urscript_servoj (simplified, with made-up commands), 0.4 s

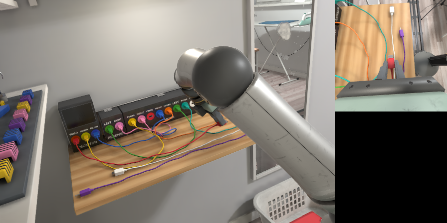R joints -45 38 -73 101 7 62 80, 496 -159 66, -14 -48 -87, -96 27 0, 19. Torso joints 459. Base. Camera -17 473 482, 72 -57 -40, -66 -73 -15
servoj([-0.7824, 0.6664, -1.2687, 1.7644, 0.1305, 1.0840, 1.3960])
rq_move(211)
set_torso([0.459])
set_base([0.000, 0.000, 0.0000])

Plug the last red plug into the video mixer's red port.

servoj([-0.7987, 0.6159, -1.1881, 1.7264, 0.0866, 0.9828, 1.2265])
rq_move(255)
set_base([0.000, 0.000, -0.0003])
